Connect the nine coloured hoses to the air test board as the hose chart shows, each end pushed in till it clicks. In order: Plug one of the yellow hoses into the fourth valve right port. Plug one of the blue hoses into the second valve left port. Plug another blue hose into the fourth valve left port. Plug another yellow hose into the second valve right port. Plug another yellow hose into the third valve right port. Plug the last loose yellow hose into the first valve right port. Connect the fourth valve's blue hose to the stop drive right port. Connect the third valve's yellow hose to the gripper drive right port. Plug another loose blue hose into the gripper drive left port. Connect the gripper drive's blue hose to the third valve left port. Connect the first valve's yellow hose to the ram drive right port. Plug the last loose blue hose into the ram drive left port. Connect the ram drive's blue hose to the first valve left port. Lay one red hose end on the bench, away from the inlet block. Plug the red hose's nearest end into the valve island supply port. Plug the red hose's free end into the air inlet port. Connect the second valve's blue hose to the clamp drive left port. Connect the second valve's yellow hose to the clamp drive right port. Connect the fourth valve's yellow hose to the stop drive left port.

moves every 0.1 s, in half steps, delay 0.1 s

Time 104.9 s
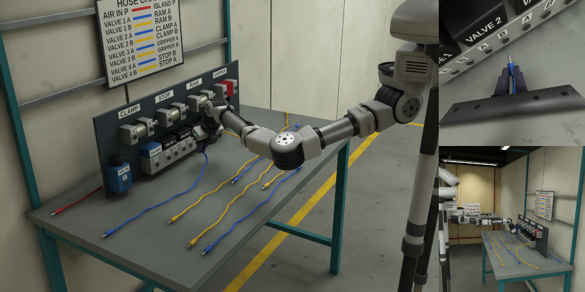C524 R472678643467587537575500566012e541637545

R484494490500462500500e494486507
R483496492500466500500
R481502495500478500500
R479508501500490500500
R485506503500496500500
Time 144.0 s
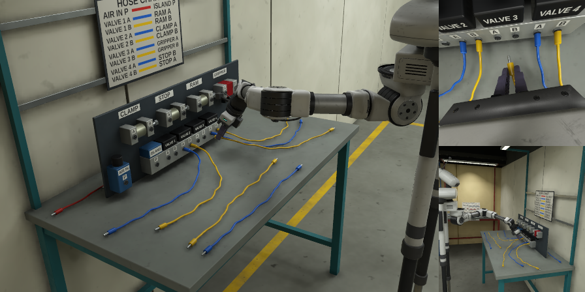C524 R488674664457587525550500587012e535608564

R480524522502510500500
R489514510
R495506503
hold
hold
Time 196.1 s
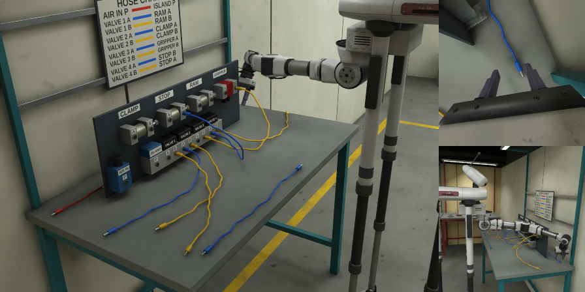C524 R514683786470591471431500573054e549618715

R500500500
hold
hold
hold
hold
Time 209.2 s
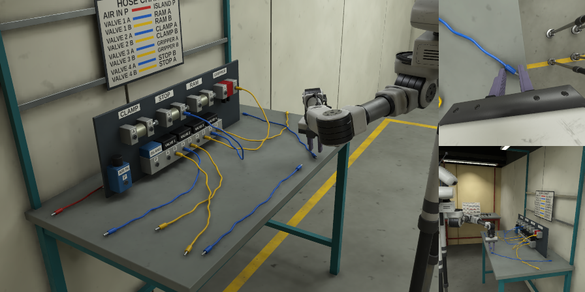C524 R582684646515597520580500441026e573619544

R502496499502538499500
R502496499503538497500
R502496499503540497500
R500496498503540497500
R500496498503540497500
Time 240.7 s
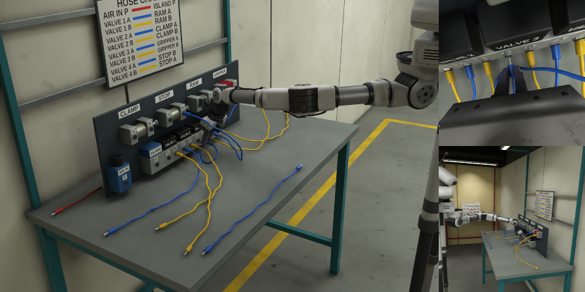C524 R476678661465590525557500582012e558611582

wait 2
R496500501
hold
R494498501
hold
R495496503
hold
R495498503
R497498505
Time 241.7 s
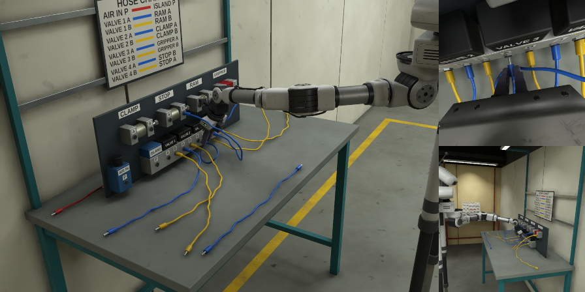C524 R476678661465590524557500582012e558611582

hold
R495500503
R495502503
R497502505
R495502503
R494504501
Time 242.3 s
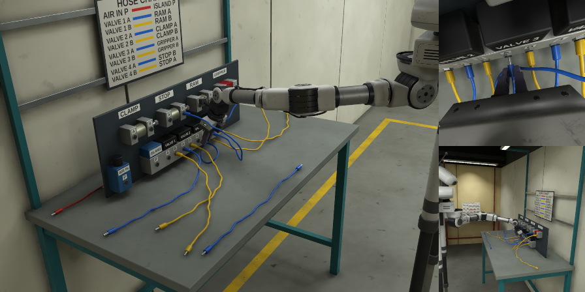C524 R476678661464590524557500582012e558611582

hold
R494502501
R494500501
R492500498
R494498499
R494496501
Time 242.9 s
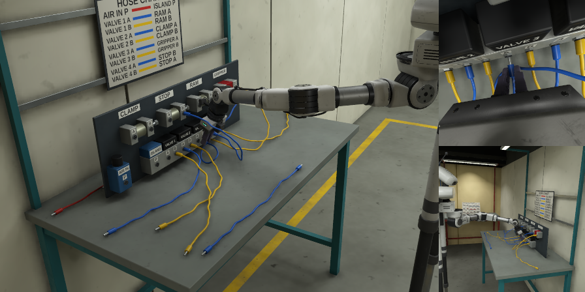C524 R476678661465590525557500582012e558612582

hold
R495494503
R497494505
hold
R498498500
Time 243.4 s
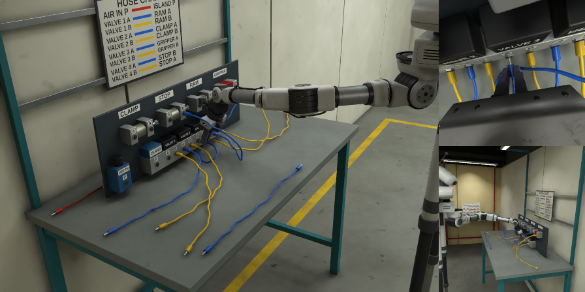C524 R475677662464590525557500582012e558611582

R498498501
R496498501
R495500503
R495500503
R495500503
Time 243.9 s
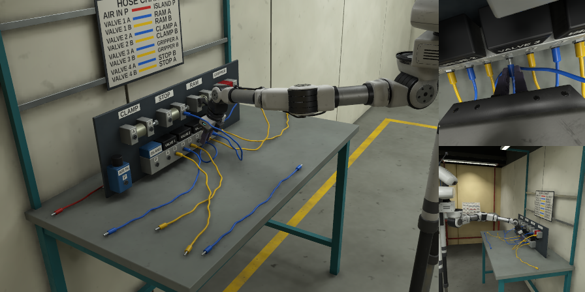C524 R475677662464590525557500582012e558612583

R495500503500500500500
R495500503
R495500503
R493500504500500500500
hold
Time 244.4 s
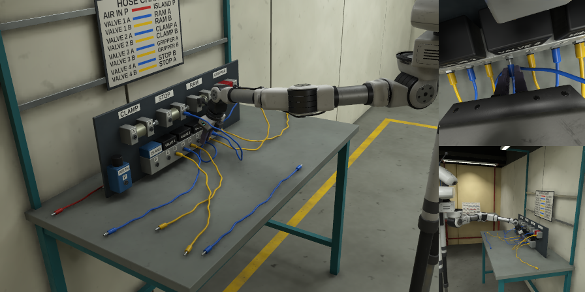C524 R475677662465591524557500582012e558612584

R493500504
R495500503500502500500
R495500503
R495502503500500500500
R495502505
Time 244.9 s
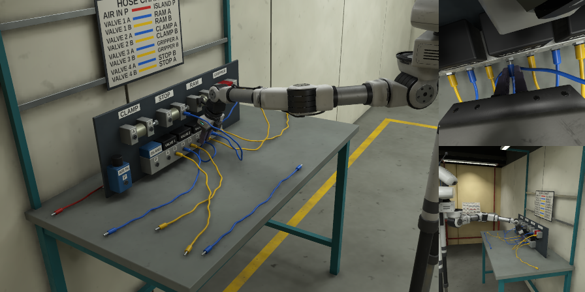C524 R474677663467591524558500582012e558612585

hold
R493502504500500500500
hold
R495502505
R500502500500500500500
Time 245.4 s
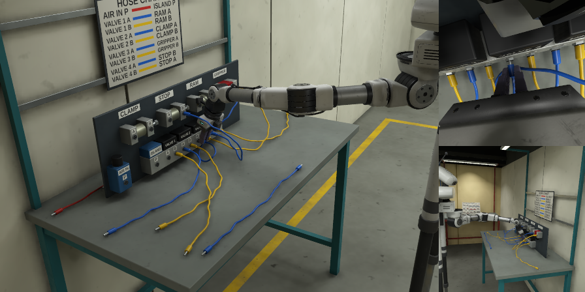C524 R474677663467592524558499582012e558612586

hold
hold
hold
hold
R490502506
R483502510
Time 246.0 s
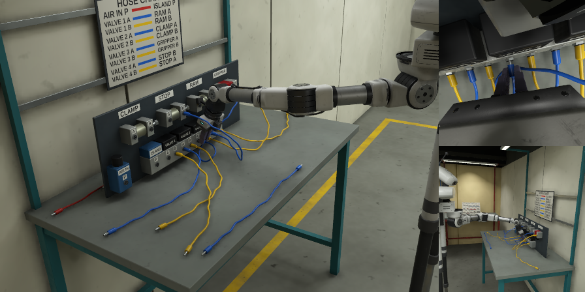C524 R474677663468592524558499582012e557612586

R478502515
R471504518
R471504520
R473502518
R481500512
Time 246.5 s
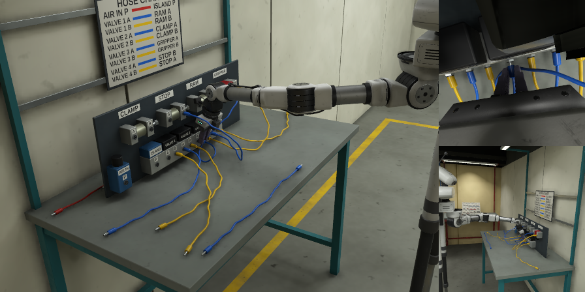C524 R473677663470593522558499582012e557613591

R491500504
R498498500
R500498498
hold
hold
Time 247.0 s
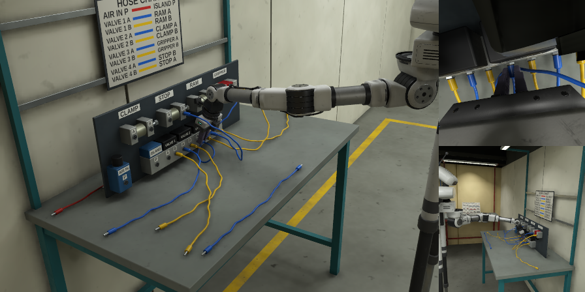C524 R472677664468592524558499582012e557613588

R502498499500500500514
hold
hold
hold
R502498499
R510486492500496500500
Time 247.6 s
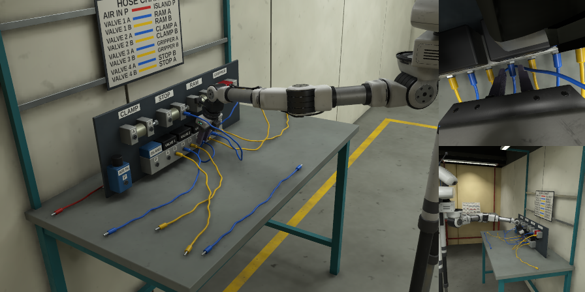C524 R473677663468592524558499582026e557613588

R521466482500490500500
R530440470501482502500e508450447
R533420465501474502500e513430445
R527406463501468502500e514426458
R519398463501466504500e516430469
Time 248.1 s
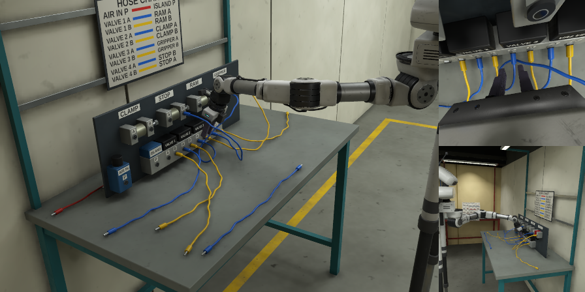C524 R479663657463591519544499590026e560600576

R509396461501464504500e518432477
R502396457501464502500e518434486
R492402447500466502500e517442490
R484412437499466504500e517450488
R474436420499464504500e516464483
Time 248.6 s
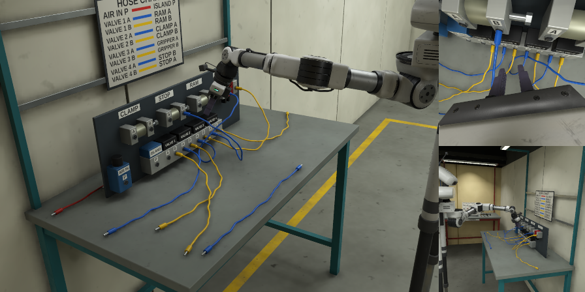C524 R480636645455589507514500599026e565584571

R466466408499466504500e513480478
R464510407499466504500e507500477
R466548416499466504500e500518482
R472578434499466504500e494528490
R479590448499470504500
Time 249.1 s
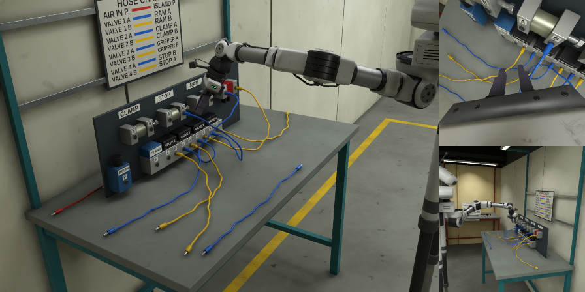C524 R472637623452588492482500598026e566584566

R486594456500482502500
R489596452500492502500
R489588440e503538468
R491576426500500500500e509532461
R490554411e515526454
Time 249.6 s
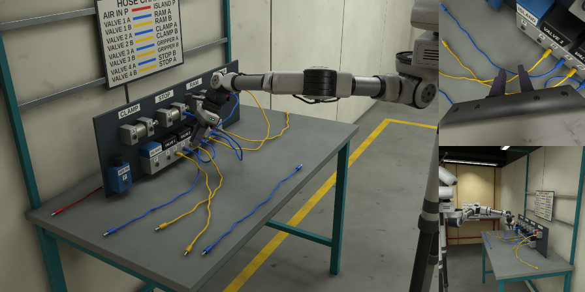C524 R468661608452587485471500596026e566595560

R489536405e520520451
R491518409e521512456
R494506422e519506463
R496498439
R496496456
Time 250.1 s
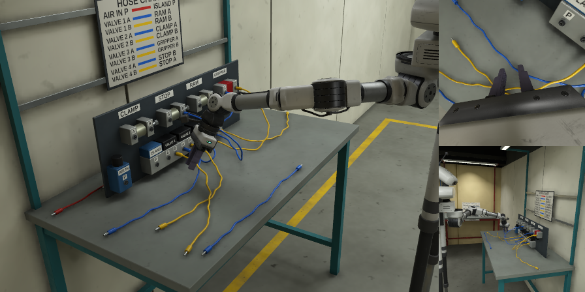C524 R466667586452587486471500596026e571598549

R498498475
hold
hold
hold
B501502500
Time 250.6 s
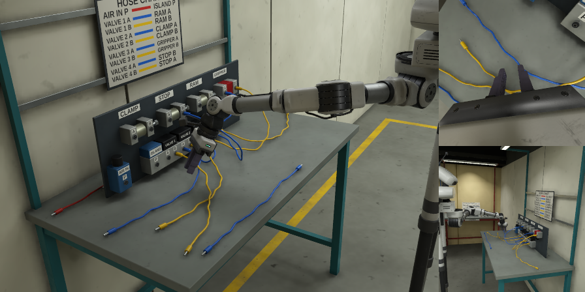C524 R465667581452587486471500596026e572599548

B503509500
B505519500
B508528500
B509533500
B510534500
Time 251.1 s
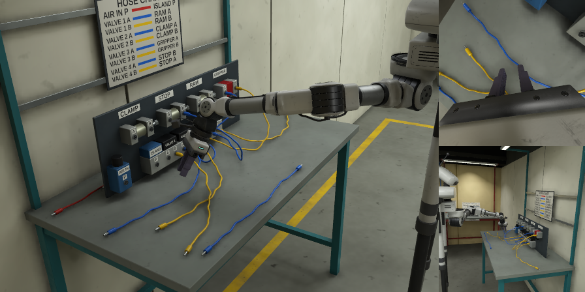C524 R457667574452587485471500596026e563599541

B509531500
B508525500
B505516500
hold
hold
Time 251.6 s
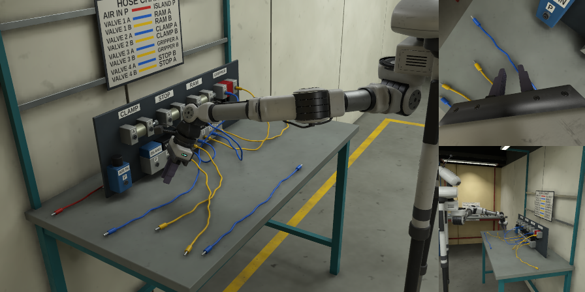C524 R447667567453587486471500596026e554599533

R502498499 B500500500
R500502482500496500500
R499506459500490500500
R507508434500478500500
R519510420500468500500
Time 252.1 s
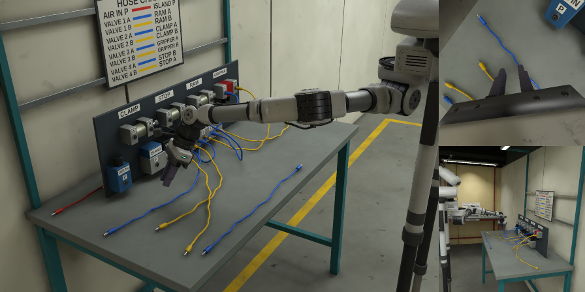C524 R448668559454587482463500593026e555599531

R523516413500462500500e515496479
R523518411500460500500e515496481
R525516409500460500500e515498481
R529518410498462500500
R529518412498462500500
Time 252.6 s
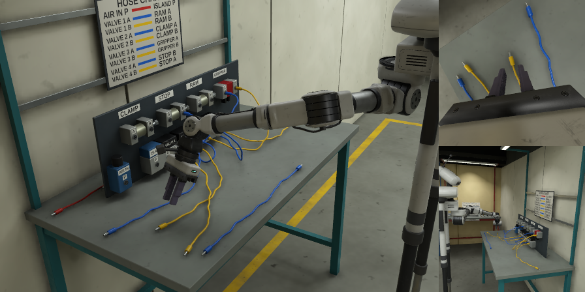C524 R455672535463587467433500574026e559599525

R529522412500460500500
R530524415500460500500
R530524417498462500500e506510491
R529524422498464500500e503510495
R524524432500468500500e501514496
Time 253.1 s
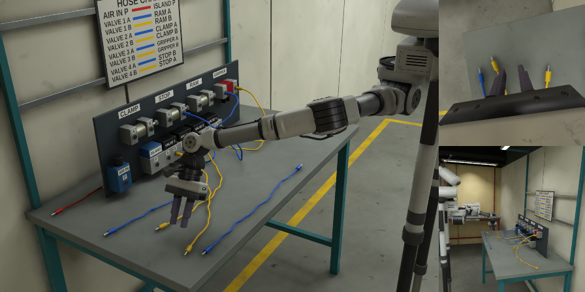C524 R463678513477586456412500547026e562603522

R520524449500478500500
R512520466500486500500
R507512481
hold
hold
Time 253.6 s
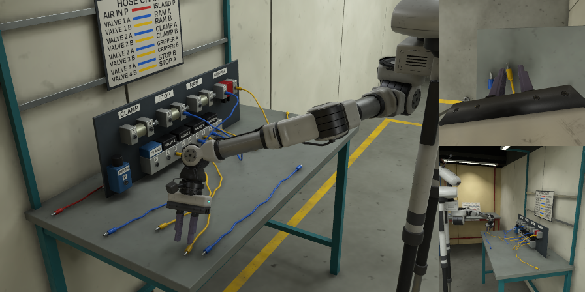C524 R466682505482587453407500536026e562606521

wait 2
R501502502
R505504503
R510506502
R510506502500498500500
R507506504
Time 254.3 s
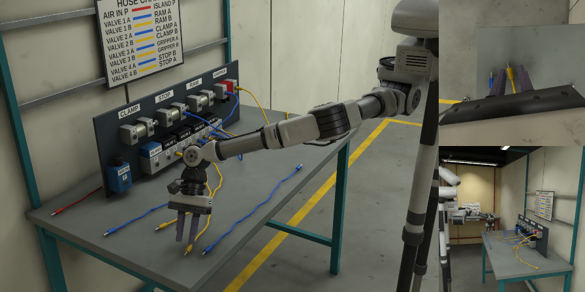C524 R467683505482587453407500536026e563606520

R507508506
R505510503
R503510503
R503510503
R505510505
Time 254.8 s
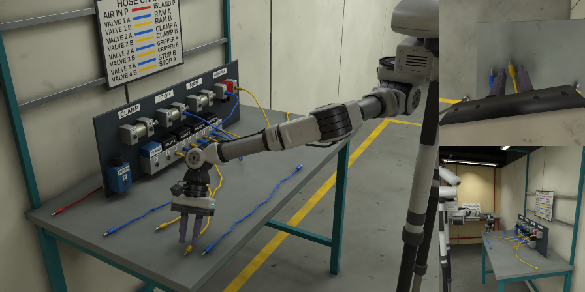C524 R469685506482587453406500535026e564607519

R503512505
R501512502
R501510502
R500508500
R499508496
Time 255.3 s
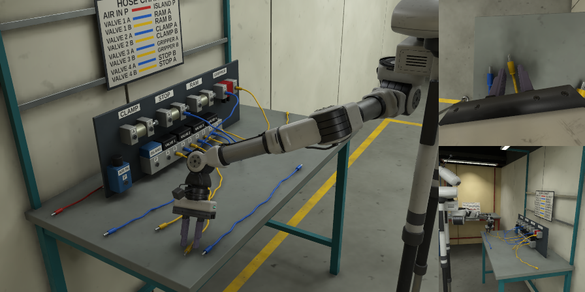C524 R469688507482587453406500535026e564608519

R498508491
R496508491
R500500500
hold
hold
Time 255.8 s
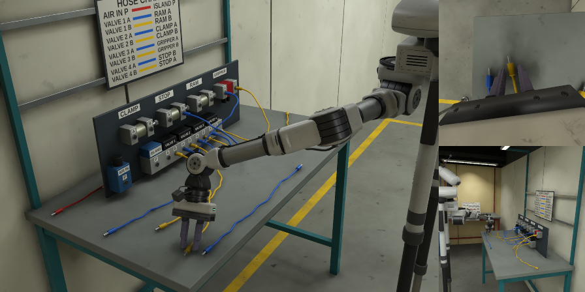C524 R469689506482587453406500535026e564609519

hold
hold
hold
hold
R500502500500500500474
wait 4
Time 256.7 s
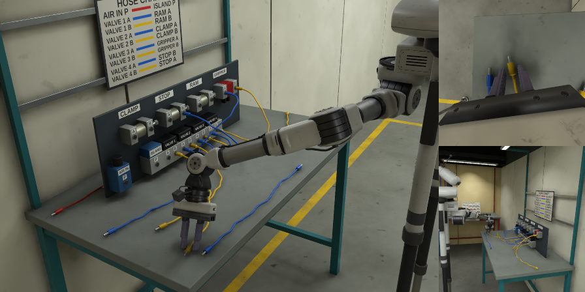C524 R469689507482587453406500535014e564609519

hold
hold
hold
R503484515500504500500
R507466532500508500500
R510446554500518500500
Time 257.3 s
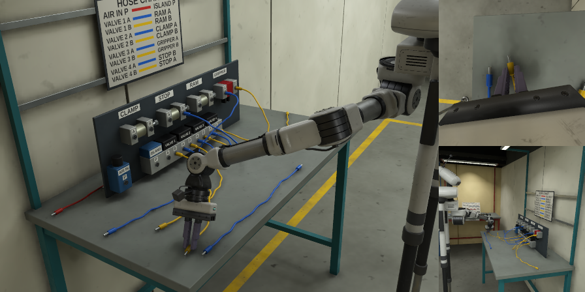C524 R469687509481587454407500537012e565606518

R512440571500526500500e517446490
R513438585500530500500
R515440592500532500500
R518444597500534500500
R518448599500532500500e509454504
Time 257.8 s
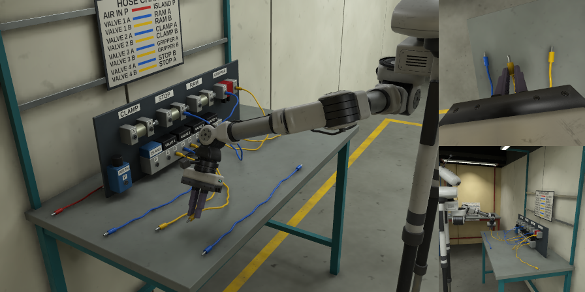C524 R473672529470586459419500559012e569594516

R517452601500532498500e502458511
R519456603500534498500e499464512
R519460603500534500500e499472512
R518462605500532500500e494474517
R518462607500532500500e490482518
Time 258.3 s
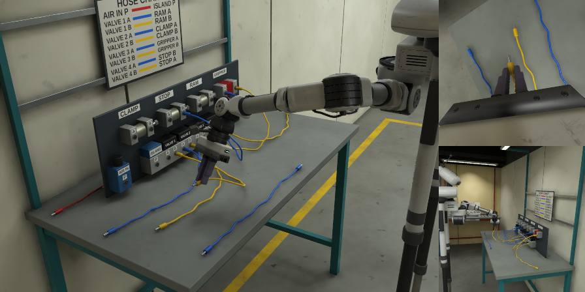C524 R478660556459586469441500580012e569584519

R518464607500532500500e488506509
R518466605500532500500e485510511
R518468607502532500500e481502520
R519470609500534500500e479490528
R519472609500534500500e476490533
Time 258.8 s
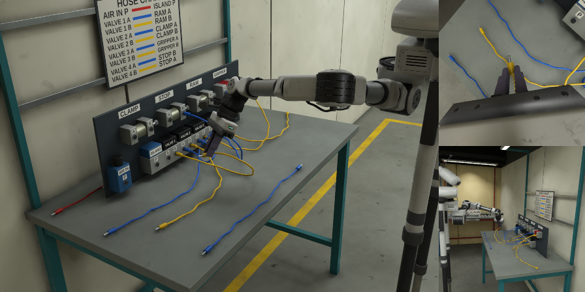C524 R483651585452586483467500594012e564584525

R518474607500532500500e475488537
R517476609500532500500e472494539
R519478611500534500500e471496543
R519478611502534500500e470498548
R517480609502532500500e472498549
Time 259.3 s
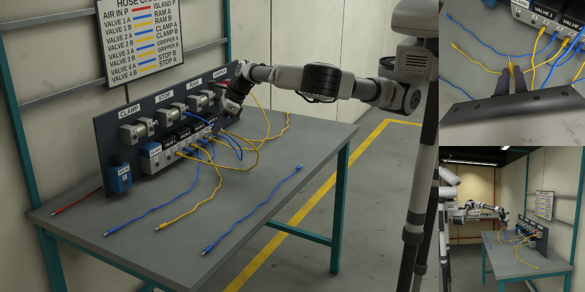C524 R488645614449586498497501600012e557582536

R517482611502532500500e471500553
R517484611500534500500e470502557
R515484610500534502500e471502561
R515488612500534502500e471508563
R513490612502532500500e472512567
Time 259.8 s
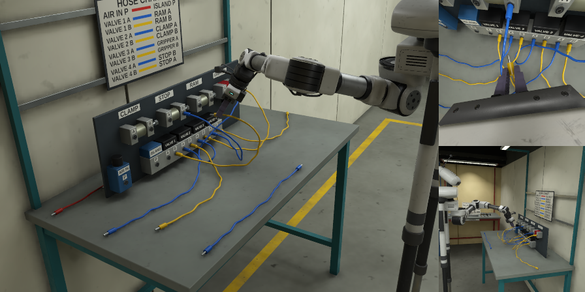C524 R492640643450586513527501596012e549583551

R511494611502532500500e475512570
R507498609500532500500
R504504597500528500500
R497510582502524500500
R492516560502516500500
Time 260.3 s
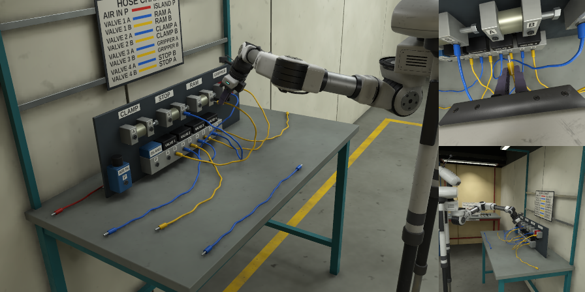C524 R494640671456586526552501585012e543588569

R488516540
R491512520500502500500e497504520
hold
hold
hold
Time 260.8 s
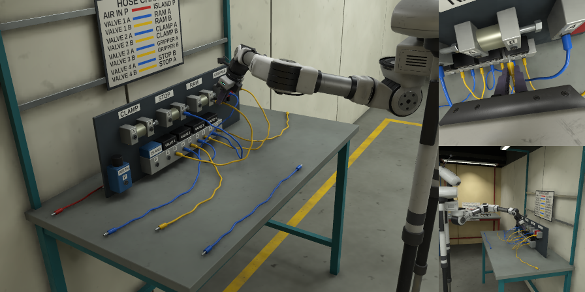C524 R492642679457586529557500582012e542590574

hold
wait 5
R502500499
hold
R500498500
hold
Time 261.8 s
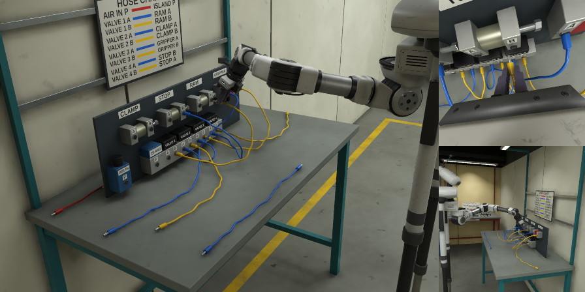C524 R493642678457586529557500582012e542590574

R500500502
R503502507
R505502514
R504502517
R503502515
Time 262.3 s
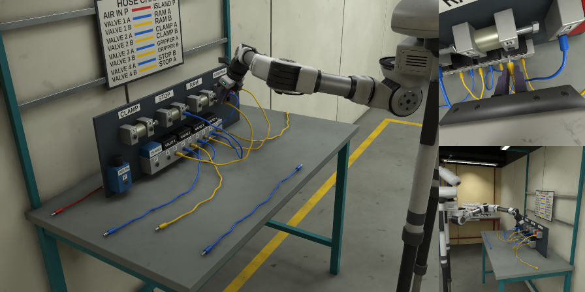C524 R493642681457586529557500582012e542590576

R500500510
R494500507
R492500506
R490500508
R490500506
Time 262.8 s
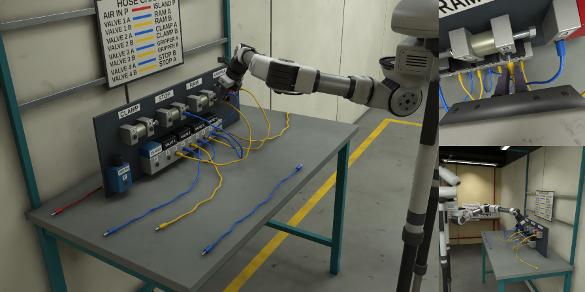C524 R492643683457586529557500582012e542591579

R491500504
R495500503
hold
hold
R488500507
